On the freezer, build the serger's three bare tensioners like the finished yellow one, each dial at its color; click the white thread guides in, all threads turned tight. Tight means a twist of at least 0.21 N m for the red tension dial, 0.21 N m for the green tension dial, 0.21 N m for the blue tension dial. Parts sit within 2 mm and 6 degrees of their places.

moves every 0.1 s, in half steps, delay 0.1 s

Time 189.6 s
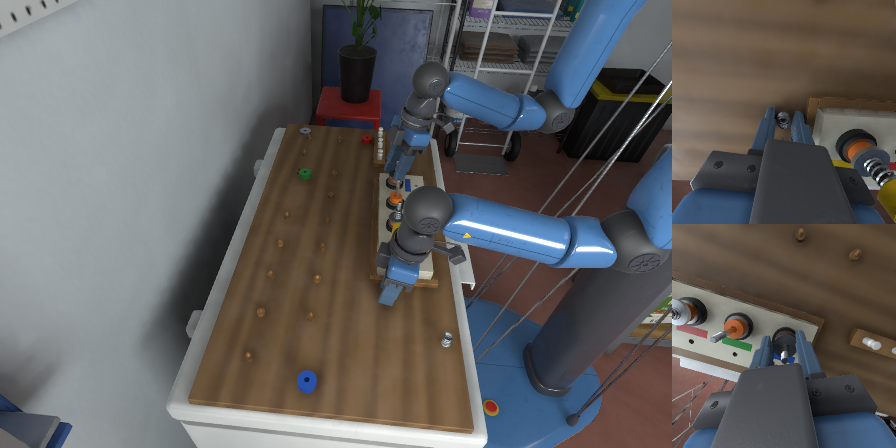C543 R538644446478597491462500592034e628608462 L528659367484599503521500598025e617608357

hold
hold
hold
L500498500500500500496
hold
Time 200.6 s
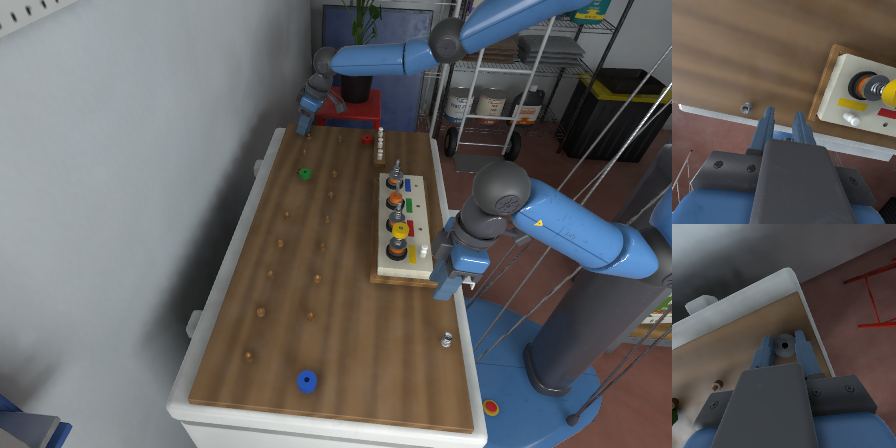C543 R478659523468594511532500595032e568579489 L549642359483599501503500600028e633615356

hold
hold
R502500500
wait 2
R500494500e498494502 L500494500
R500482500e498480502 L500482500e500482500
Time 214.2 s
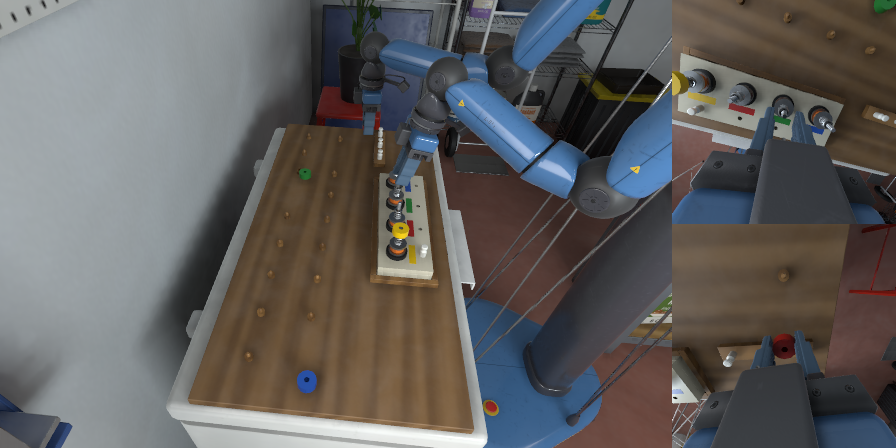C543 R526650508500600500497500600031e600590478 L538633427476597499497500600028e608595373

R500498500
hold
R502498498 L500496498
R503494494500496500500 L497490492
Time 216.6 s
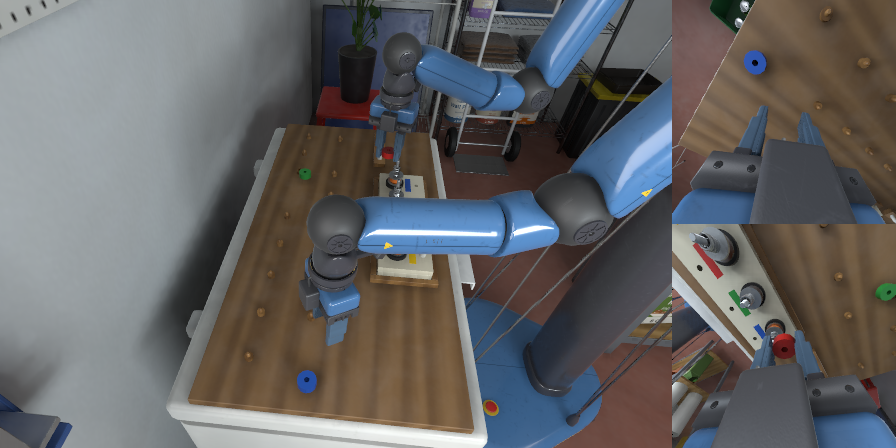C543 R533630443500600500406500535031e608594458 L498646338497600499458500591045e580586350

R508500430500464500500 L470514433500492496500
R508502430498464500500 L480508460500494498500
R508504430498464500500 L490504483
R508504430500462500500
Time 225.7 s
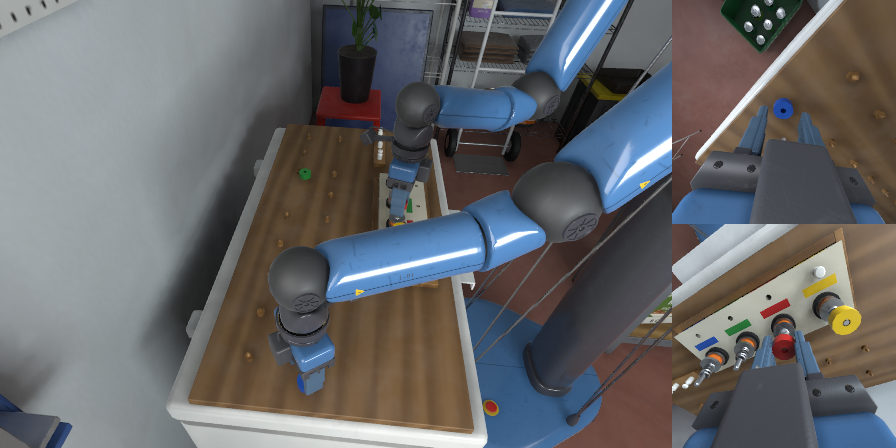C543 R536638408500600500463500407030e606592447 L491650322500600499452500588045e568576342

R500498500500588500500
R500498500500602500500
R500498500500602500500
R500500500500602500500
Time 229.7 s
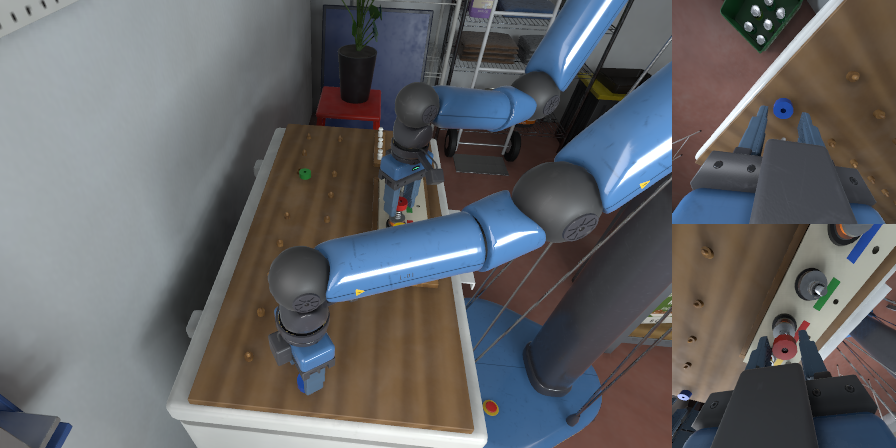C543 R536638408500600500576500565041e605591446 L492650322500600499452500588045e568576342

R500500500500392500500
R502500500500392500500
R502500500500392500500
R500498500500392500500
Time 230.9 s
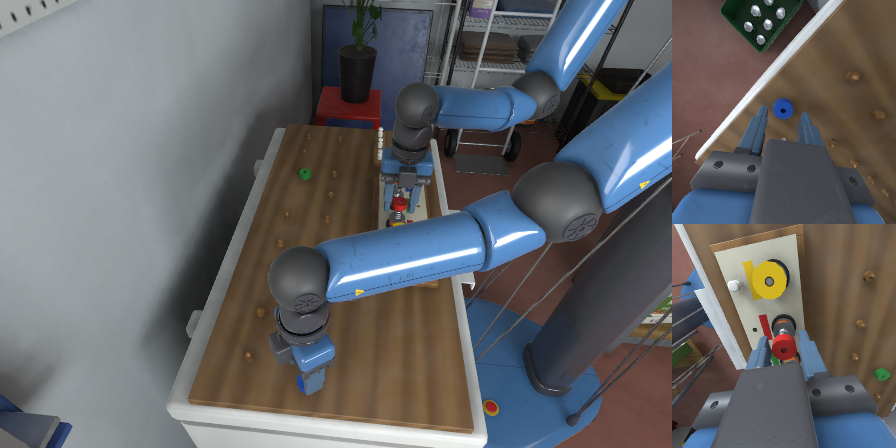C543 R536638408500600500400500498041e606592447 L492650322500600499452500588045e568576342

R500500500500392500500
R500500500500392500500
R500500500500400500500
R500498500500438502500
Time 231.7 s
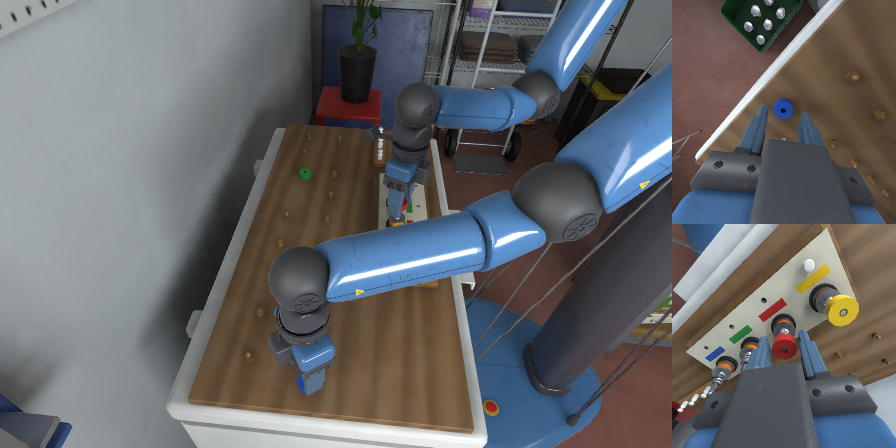C543 R536638408500600500448500415041e606591447 L492650322500600499452500588045e568576342

hold
hold
hold
hold
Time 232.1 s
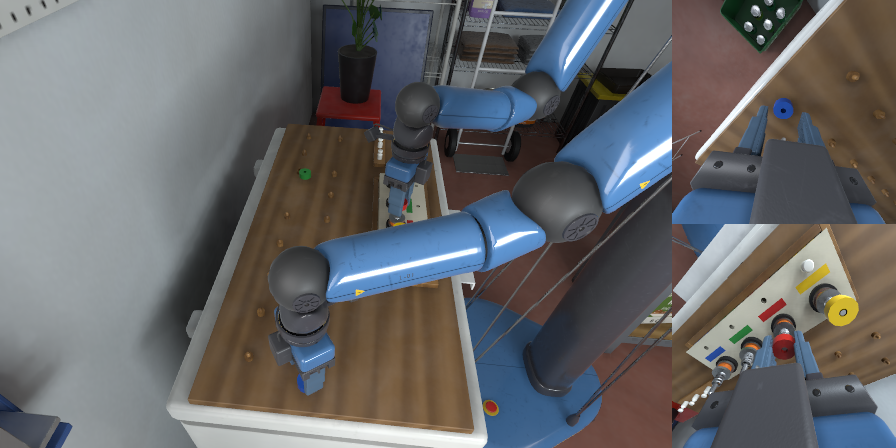C543 R536638408500600500448500415029e606592447 L492650322500600499452500588045e568576342

hold
R500500500500500500490
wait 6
R500500500500546500500
R500500500500592500500
R500500500500606500500
R500500500500608500500
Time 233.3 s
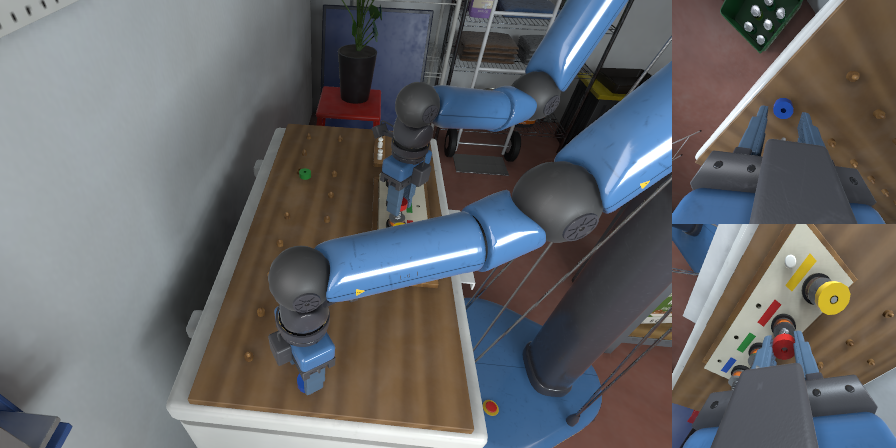C543 R536638408500600500416500445029e606591447 L492650322500600499452500588045e568576342

R500500500500608500500
R500500500500608500500
R500500500500608500500
R500500500500608500500
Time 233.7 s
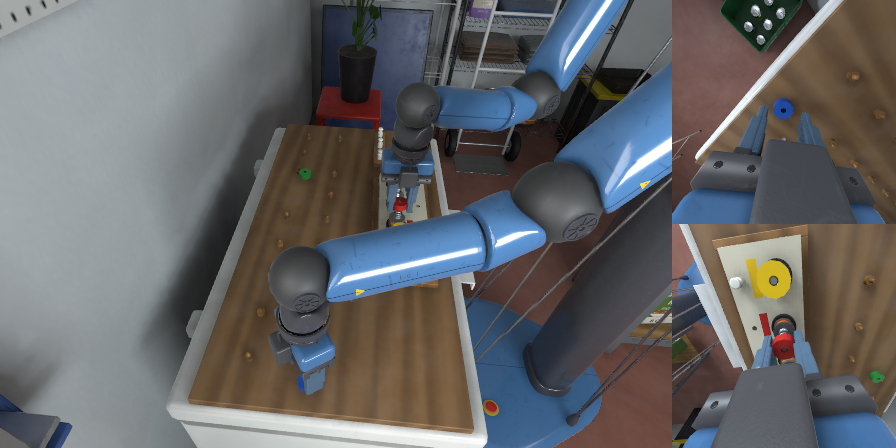C543 R537638408500600500401500514029e606591447 L492650322500600499452500588045e568576342

R500500500500608500500
R498500500500608500500
R498500500500608500500
R498500500500608500500
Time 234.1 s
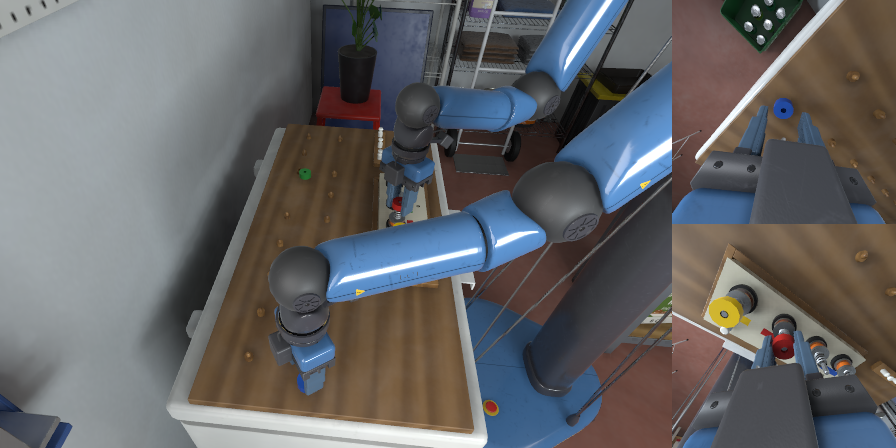C543 R537638408500600501442500582029e605591446 L492650322500600499452500588045e568576342

R498500500500608500500
R498500500500610500500
R498500500500608500500
R498500500500608500500
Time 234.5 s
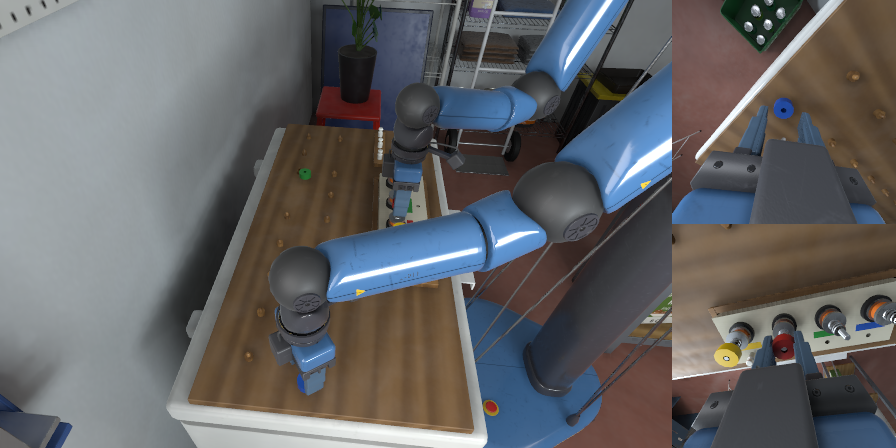C543 R537638408500600500530500595029e605591446 L492650322500600499452500588045e568576342

R498500502500610500500
R498500502500608500500
R498500502500608500500
R498500502500608500500
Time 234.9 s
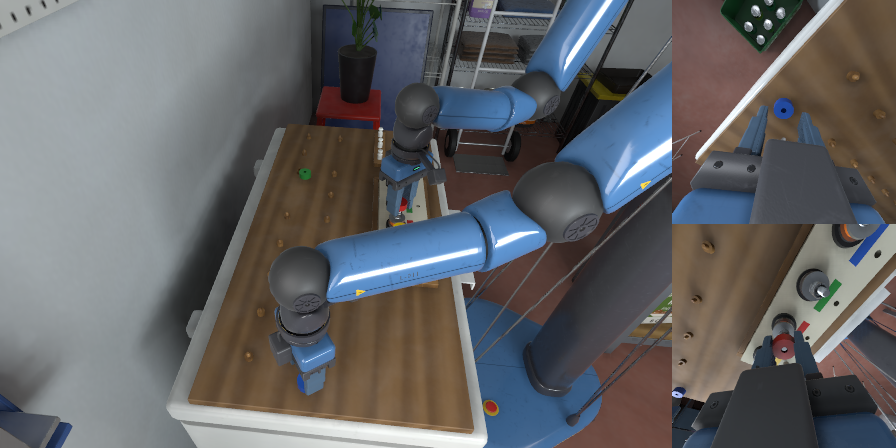C543 R537638408500600500585500552029e605591446 L492650322500600499452500588045e568576342

R500500502500608500500
R500500502500608500500
R500500502500610500500
R500500502500602500512
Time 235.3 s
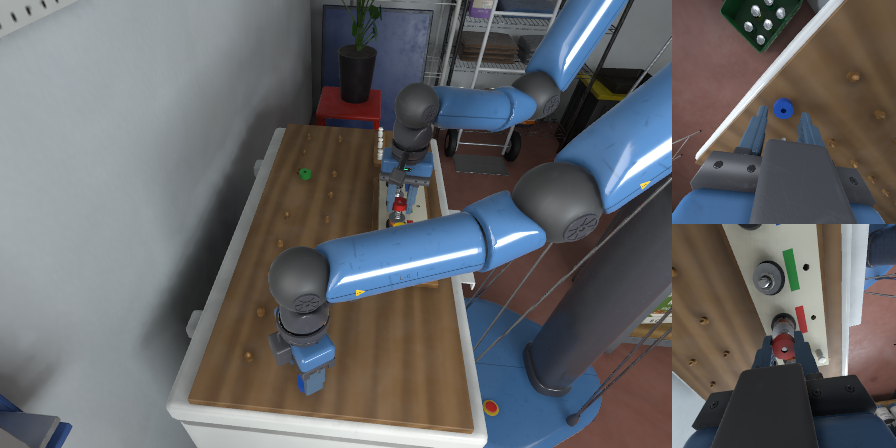C543 R536638408500600500596500473029e605591447 L492650322500600499452500588045e568576342

R500500502500562500500
R500500502500522500500
hold
R500500500500492500500
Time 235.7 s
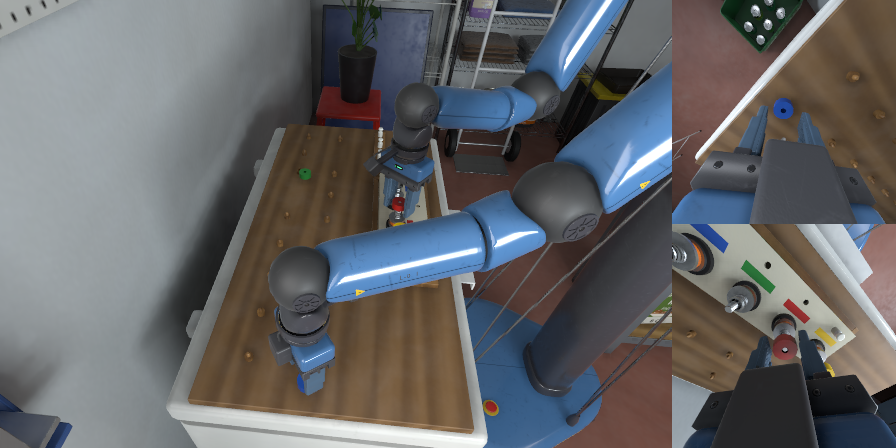C543 R536638408500600500572500431041e605591447 L492650322500600499452500588045e568576342

R500500498500456500500
R502500498500418500500
R502498500500400500500
R500498500500396500500
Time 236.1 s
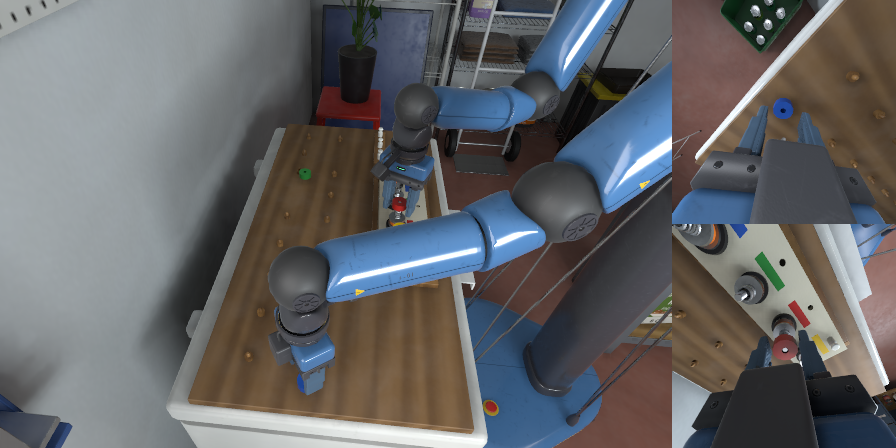C543 R536638408500600500590500457041e605591447 L491650322500600499452500588045e568576342

R500500500500396500500
R500500500500396500500
R500500500500396500500
R500498500500396500500
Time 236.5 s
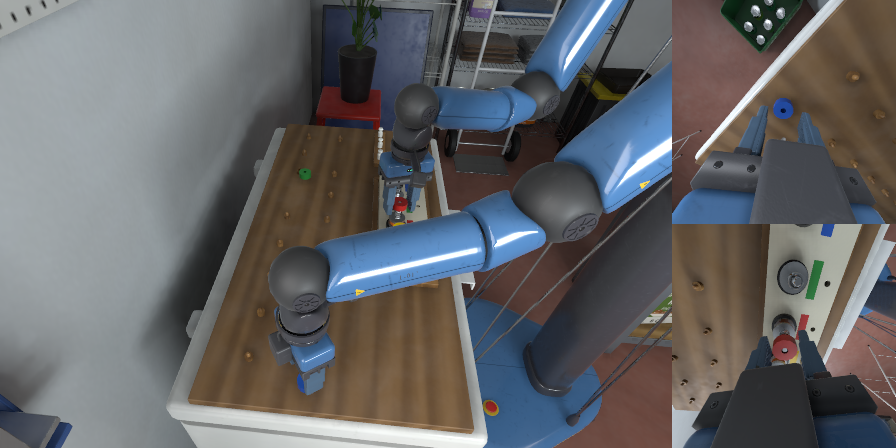C543 R536638408500600500594500534041e605591446 L492650322500600499452500588045e568576342

R500498500500398500500
R500500500500396500500
R502500500500396500500
R502500500500396500500
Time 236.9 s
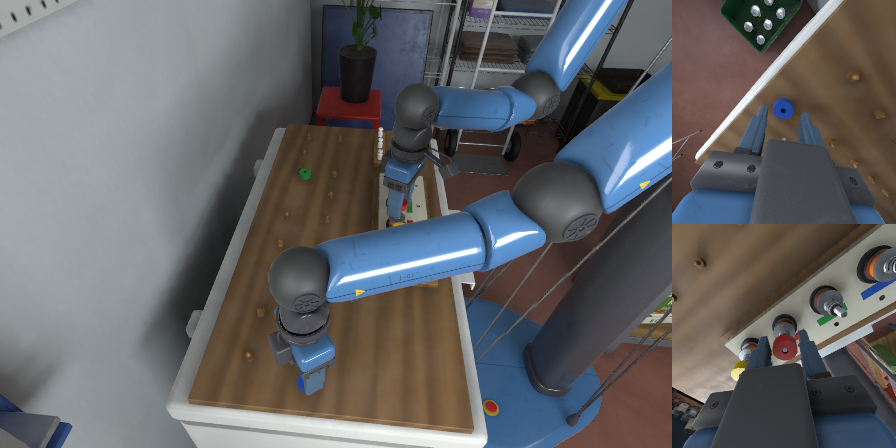C543 R536638408500600500533500594041e605591446 L492650322500600499452500588045e568576342

R500500500500398500500
R500500502500398500500
R500498502500396500500
R500498500500396500500
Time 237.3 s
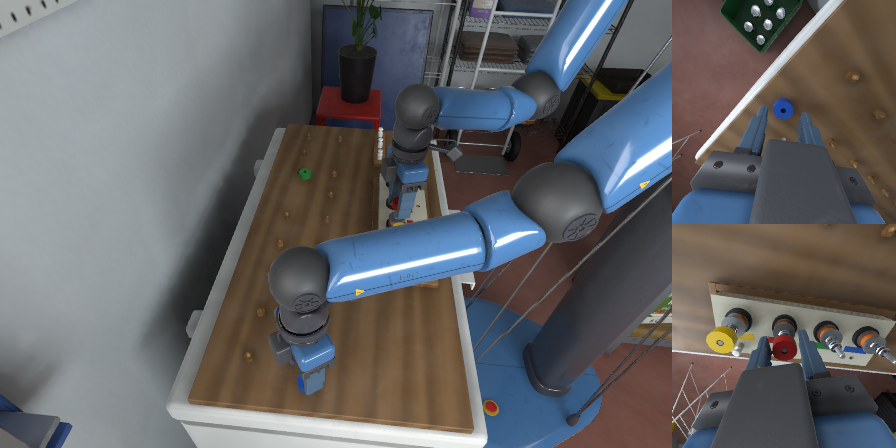C543 R536638408500600500457500590041e605591447 L492650322500600499452500588045e568576342

R500500500500398500500
R502500500500396500500
R502500500500396500500
R500500500500398500500
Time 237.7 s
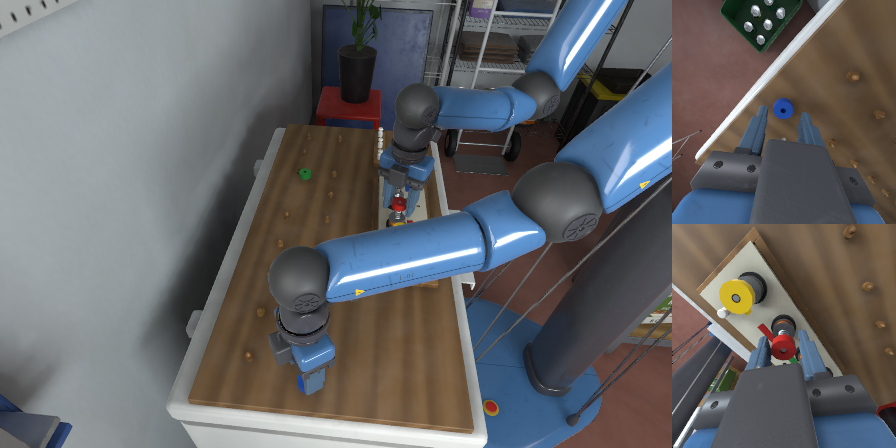C543 R536638408500600500406500533041e606592447 L491650322500600499452500588045e568576342

R500500500500398500500
R500498500500396500500
R500498500500396500500
R500500500500396500500
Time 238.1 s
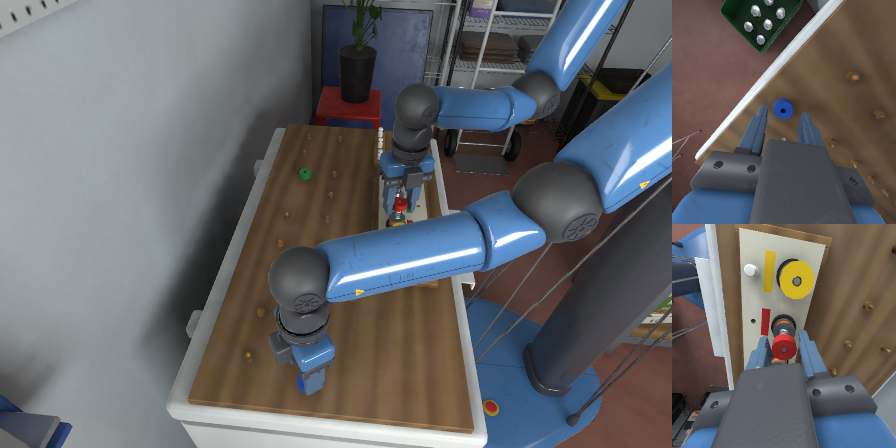C543 R536638408500600500406500466041e605591447 L492650322500600499452500588045e568576342

R500500500500396500500
R500498500500398500500
R502498500500398500500
R502500500500404500500
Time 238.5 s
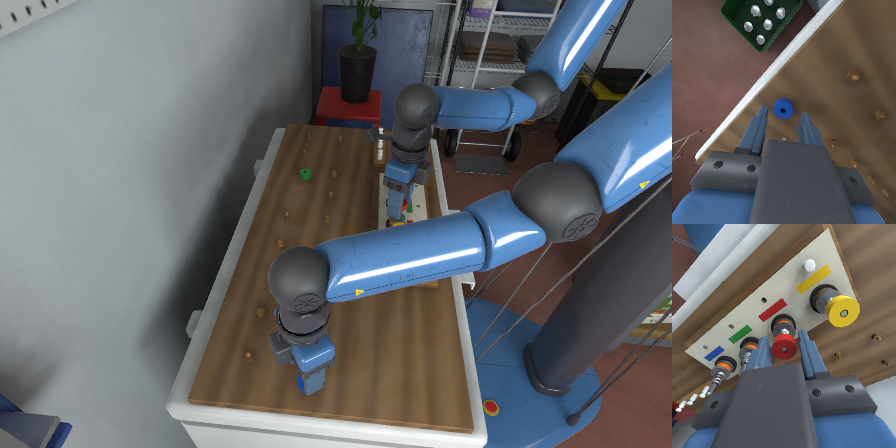C543 R536638408500600500466500406041e605591446 L492650322500600499452500588045e568576342

R500500500500440500500
R500500500500478500500
hold
R500500500500500500480
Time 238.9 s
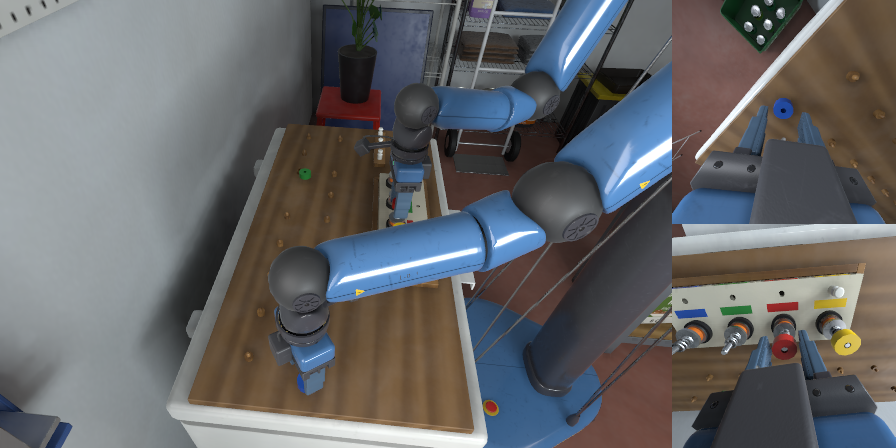C543 R536638408500600500503500400041e605591446 L492650322500600499452500588045e568576342

hold
hold
hold
hold
hold
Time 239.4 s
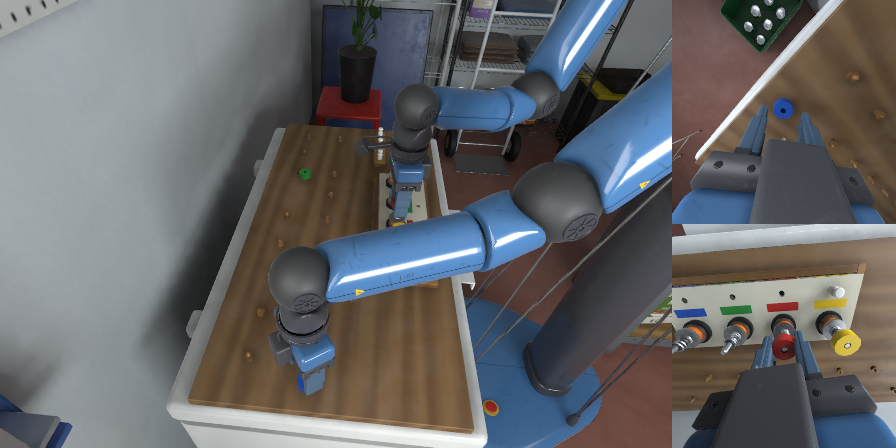C543 R536638408500600500503500400029e605591446 L492650322500600499452500588045e568576342

hold
hold
R502498500500544500500
R502498500500588500500
R502498500500602500500
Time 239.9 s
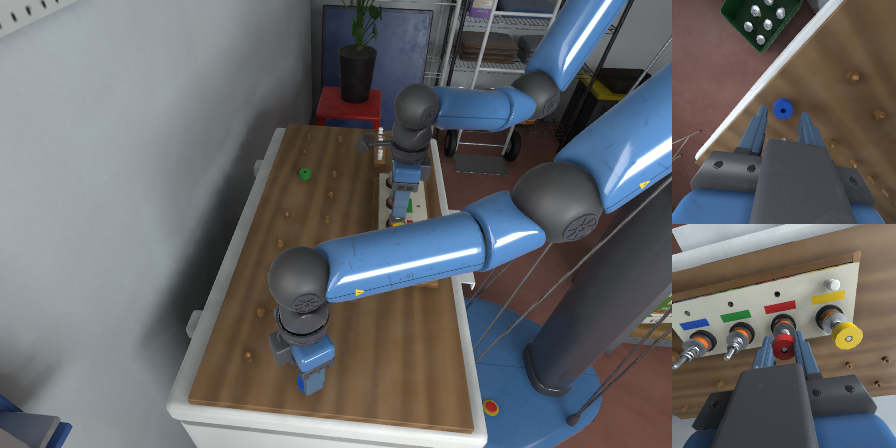C543 R536639408500600500480500402029e605591446 L491650322500600499452500588045e568576342

R502498500500602500500
R500498500500604500500
R500498500500604500500
R500498500500604500500
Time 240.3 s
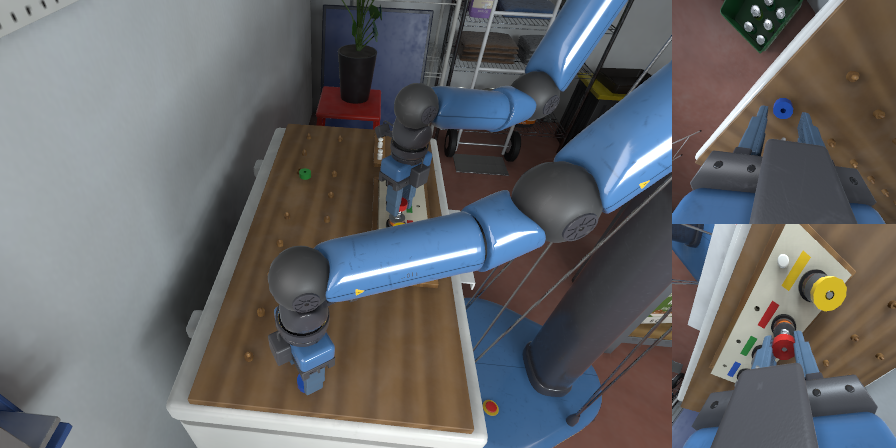C543 R536639408500600500417500444029e605591447 L491650322500600499452500588045e568576342

R500498500500604500500
R500498498500604500500
R500498498500604500500
R500498498500604500500
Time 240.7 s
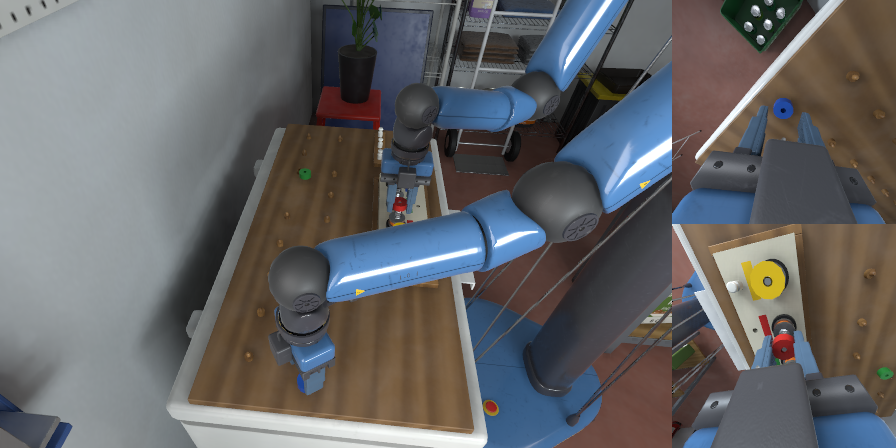C543 R537639408500600500402500520029e606592447 L492650323500600499452500588045e568576342

R498500500500602500500
R498500500500602500500
R498500500500604500500
R498500500500604500500
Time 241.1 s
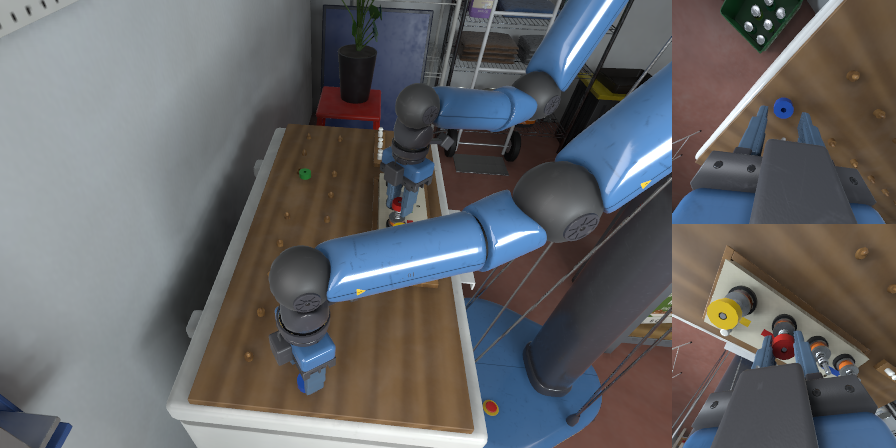C543 R537639408500600500444500583029e606592447 L492650322500600499452500588045e568576342

R498500500500604500500
R498500500500604500500
R498500500500604500500
R498500500500604500500
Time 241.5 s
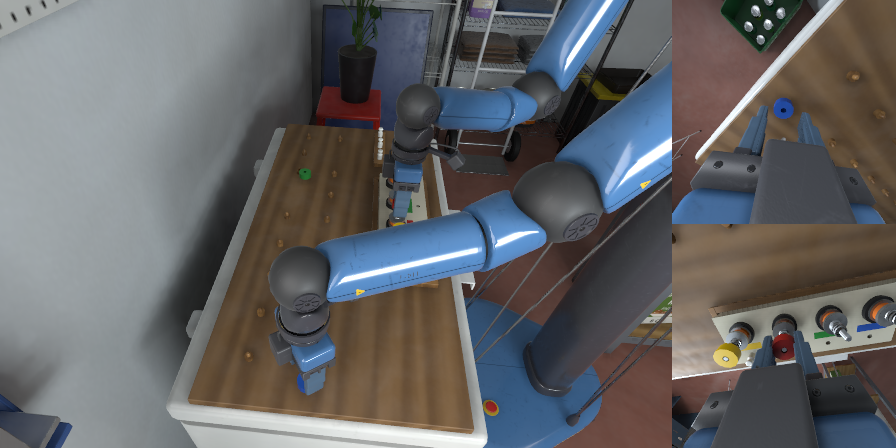C543 R537639408500600500529500596029e606592447 L492650322500600499452500588045e568576342

R498500502500604498500
R498500502500604498500
R498500502500604500500
R498500502500604500500
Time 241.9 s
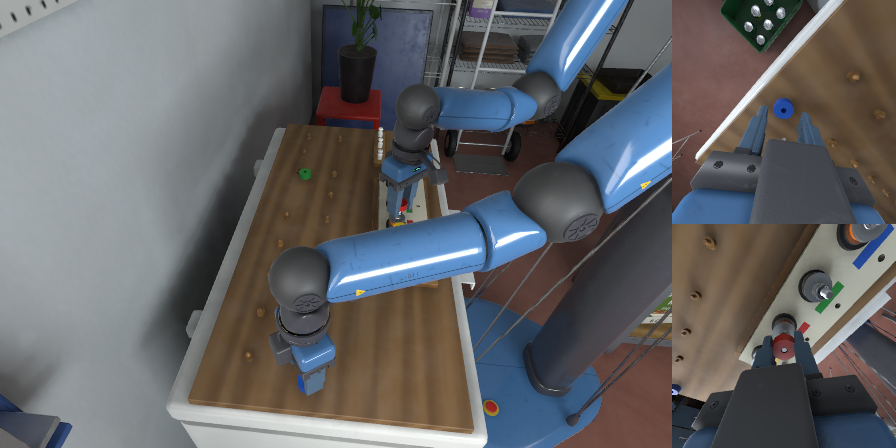C543 R537639408500600500588500547029e606592447 L492650322500600499452500588045e568576342

R498500502500604498500
R500500502500604498500
R500500502500604500500
R500500502500604498500
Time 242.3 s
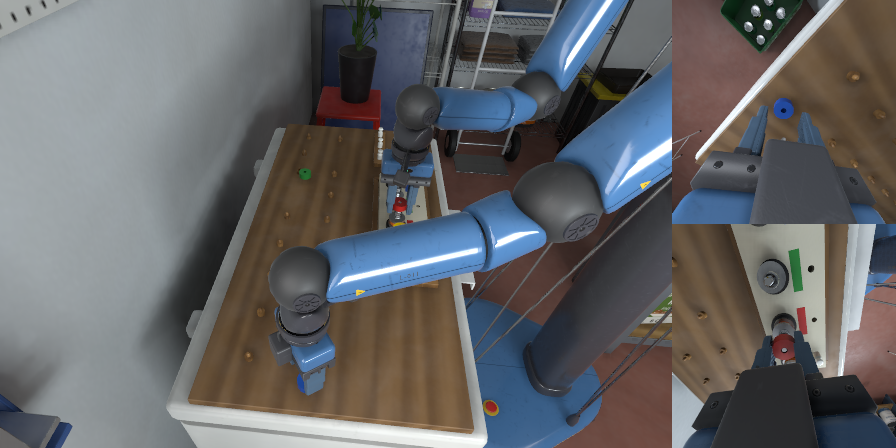C543 R536639408500600500598500480029e606592447 L492650322500600499452500588045e568576342

R500500502500596498512
R500500502500560500500
hold
hold
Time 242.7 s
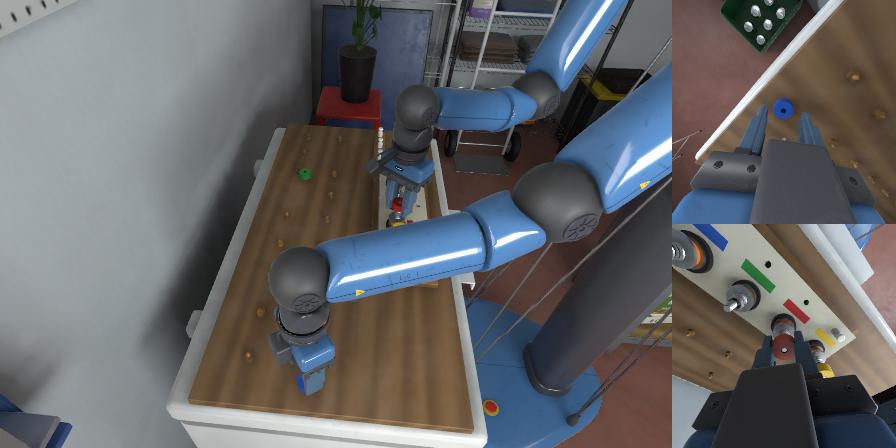C543 R536639408500600500573500431033e605591447 L492650322500600499452500588045e568576342

R502500502500500500500
hold
R500498500500492500500
R500498498500456500500
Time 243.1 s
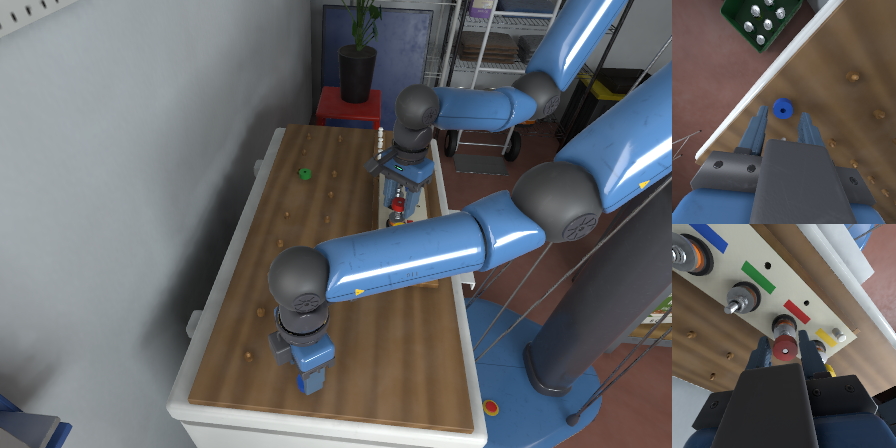C543 R536639408500600500574500433041e606592447 L491650323500600499452500588045e568576342

R500500500500418500500
R500500500500400500500
R500500500500398500500
R502498500500398500500
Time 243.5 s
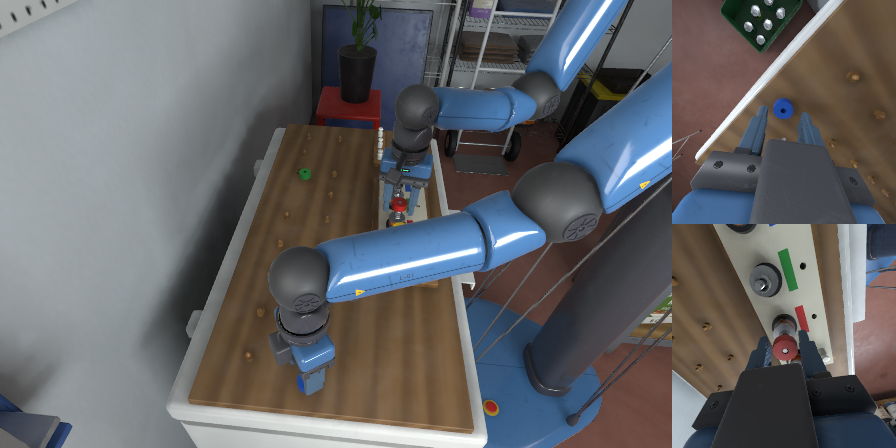C543 R536639408500600500599500486041e606592447 L492650322500600499452500588045e568576342

R502498500500396500500
R500500500500396500500
R500500500500396500500
R500500500500396500500
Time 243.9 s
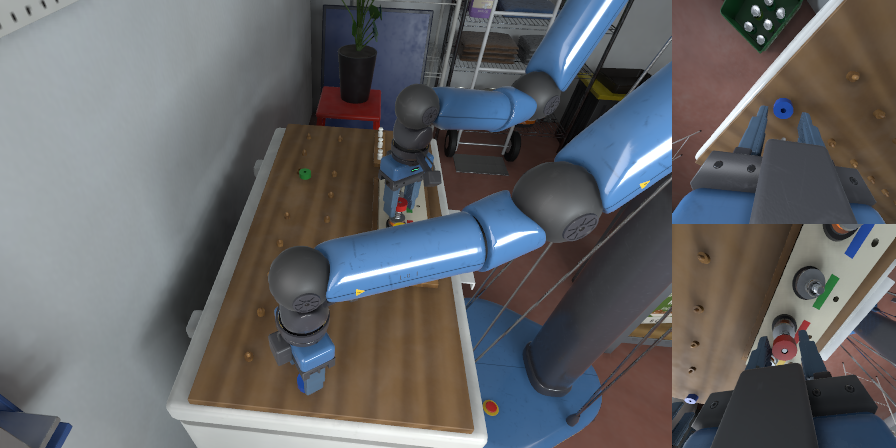C543 R536639408500600500574500567041e606592447 L492650322500600499452500588045e568576342

R500500500500396500500
R500500500500398500500
R500498500500398500500
R500498500500396500500
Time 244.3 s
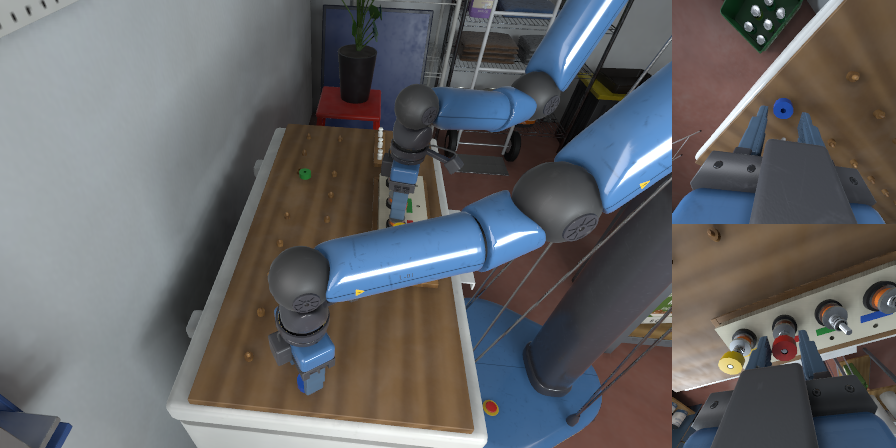C543 R536639408500600500515500599041e606592447 L491650322500600499452500588045e568576342

R502498500500396500500
R502500500500396500500
R500500500500396500500
R500500500500396500500
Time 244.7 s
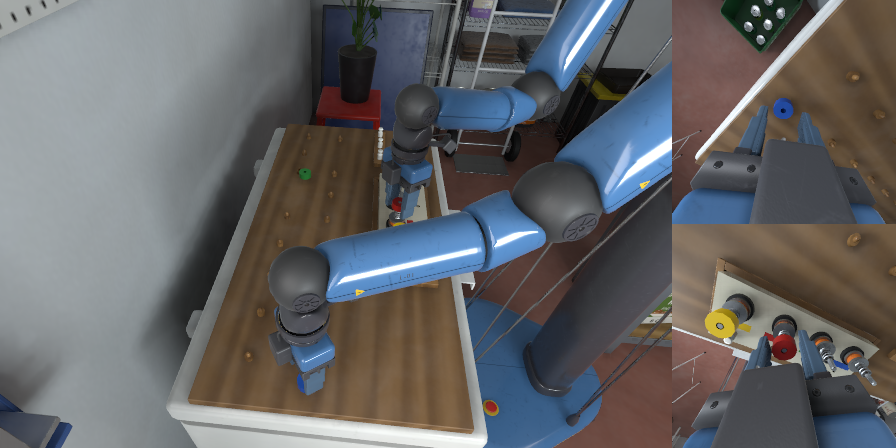C543 R536639408500600500440500580041e606592447 L492650322500600499452500588045e568576342

R500500500500396500500
R500500500500396500500
R500498500500398502500
R502498500500398502500
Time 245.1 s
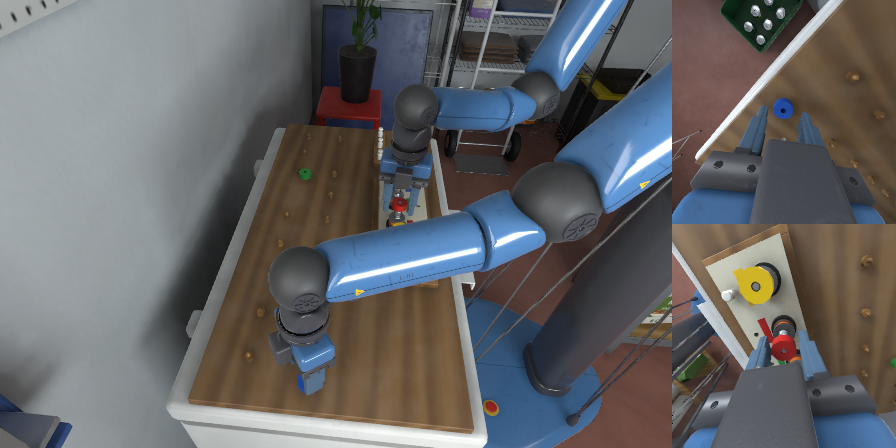C543 R536639408500600500401500514041e605591447 L491650322500600499452500588045e568576342

R502500500500396500500
R500500500500396500500
R500500500500396500500
R500498500500396500500
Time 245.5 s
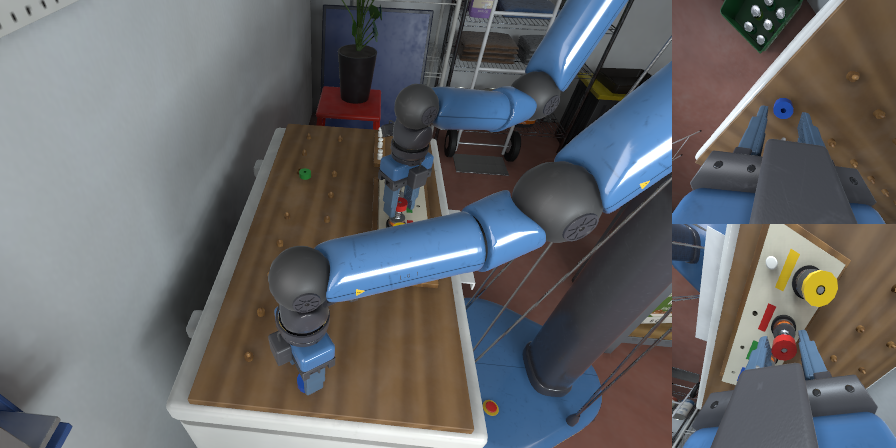C543 R536639408500600500420500440041e605591447 L492650322500600499452500588045e568576342

R500498500500398500500
R500500500500398500500
R500500500500404500500
R500498500500440502500
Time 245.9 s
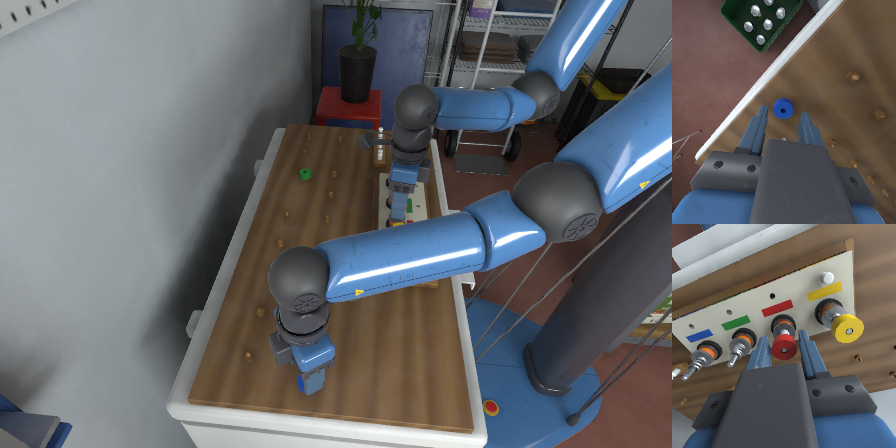C543 R536639408501600500485500401041e605591446 L492650322500600499452500588045e568576342

R502500500500478502500
R502500500
R500500502500500500480
hold
